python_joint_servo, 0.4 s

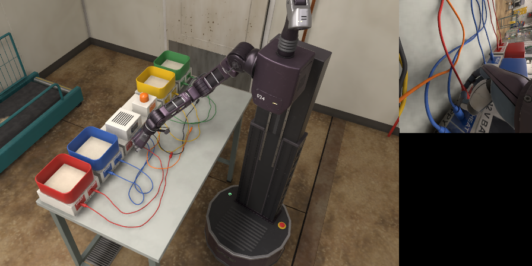R joints -12 37 11 80 21 -42 -32, 356 -511 30, -8 -59 -81, 95 19 -24, 1, tips 15 28 90, 16 47 91, 6 37 54, -8 34 49, -18 34 45. Torso joints 839. Base. Camera 1134 376 1262, -59 -40 -70, -59 80 4
arm.servo_j([-0.207, 0.645, 0.190, 1.390, 0.369, -0.730, -0.562])
arm.gripper.move(0.001)
arm.move_thumb(0.015, 0.028, 0.090)
arm.move_index(0.016, 0.047, 0.091)
arm.move_middle(0.006, 0.037, 0.054)
arm.move_ring(-0.008, 0.034, 0.049)
arm.move_little(-0.018, 0.034, 0.045)
torso.move(0.839)
base.move(0.000, 0.000, 0.000)

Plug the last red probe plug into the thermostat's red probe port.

arm.servo_j([-0.195, 0.670, 0.182, 1.359, 0.420, -0.720, -0.583])
arm.gripper.move(0.000)
arm.move_thumb(0.015, 0.032, 0.088)
arm.move_index(0.016, 0.044, 0.090)
arm.move_middle(0.006, 0.038, 0.054)
arm.move_ring(-0.009, 0.035, 0.048)
arm.move_little(-0.018, 0.035, 0.044)
